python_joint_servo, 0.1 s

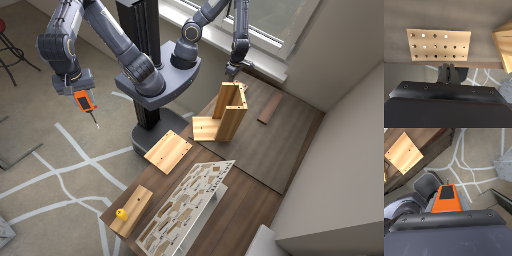R joints 9 -32 -34 101 -33 92 -16, 97 -499 356, 0 0 -100, -50 -86 0, 42. L joints 29 26 36 127 -52 40 47, 365 190 115, 8 -8 -99, 1 -100 8, 6. Torso joints 590. Base. Camera 653 -681 970, -26 47 -84, 79 60 9
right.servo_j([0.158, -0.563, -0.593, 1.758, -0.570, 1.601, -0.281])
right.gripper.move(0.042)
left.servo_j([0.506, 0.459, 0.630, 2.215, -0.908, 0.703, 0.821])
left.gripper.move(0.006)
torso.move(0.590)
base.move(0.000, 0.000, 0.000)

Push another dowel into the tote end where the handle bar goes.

right.servo_j([0.158, -0.563, -0.593, 1.757, -0.569, 1.602, -0.281])
right.gripper.move(0.032)
left.servo_j([0.561, 0.560, 0.779, 2.169, -0.666, 0.770, 0.704])
left.gripper.move(0.000)
base.move(0.000, 0.000, 0.001)
